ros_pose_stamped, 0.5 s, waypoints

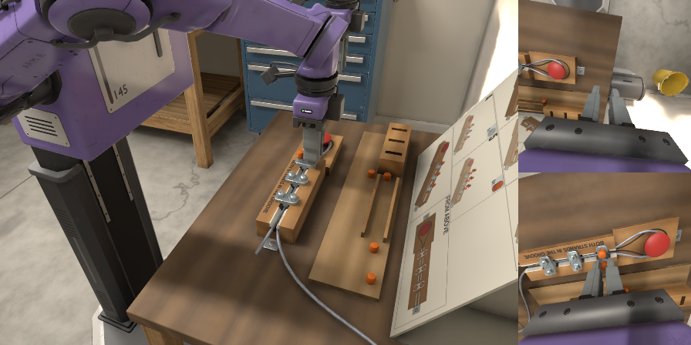R 448 49 70, 0 0 -100, -3 100 0, 12. L 424 279 143, 0 0 -100, 1 100 0, 20. Base. Camera 623 -520 472, -36 71 -60, 91 42 -5
right_pose: {position: {x: 0.4484, y: 0.0492, z: 0.0696}, orientation: {x: -0.017, y: 1.000, z: 0.001, w: 0.000}}
right_gripper: {position: 0.0120}
left_pose: {position: {x: 0.4235, y: 0.2789, z: 0.1427}, orientation: {x: 0.006, y: 1.000, z: 0.000, w: 0.001}}
left_gripper: {position: 0.0201}
base: {forward: 0.0000, left: 0.0000, turn_left: 0.000}

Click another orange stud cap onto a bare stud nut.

right_pose: {position: {x: 0.4484, y: 0.0494, z: 0.0572}, orientation: {x: -0.018, y: 1.000, z: -0.001, w: 0.001}}
right_gripper: {position: 0.0003}
left_pose: {position: {x: 0.4236, y: 0.2790, z: 0.1426}, orientation: {x: 0.006, y: 1.000, z: 0.000, w: 0.001}}
base: {forward: 0.0000, left: 0.0000, turn_left: -0.001}
